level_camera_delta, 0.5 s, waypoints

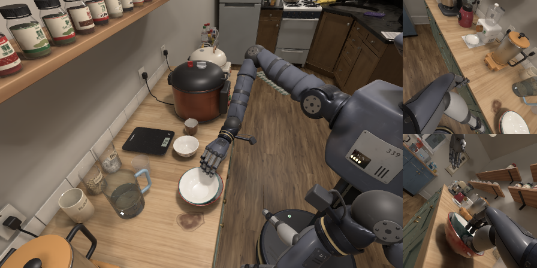R 20 646 496, -41 74 -53, -27 -65 -71, 11, tips 16 34 124, 21 62 126, 4 59 125, -12 60 122, -28 58 109. L 103 460 174, -46 67 58, 43 -40 81, 96, tips 15 12 123, 21 -106 124, 4 -106 125, -13 -107 122, -28 -104 102. Camera 723, -2 67 74, 100 3 0

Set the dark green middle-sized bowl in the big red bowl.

R499501500500500500509t498493501i500501500m500504500r500503500l500507500 L500500500
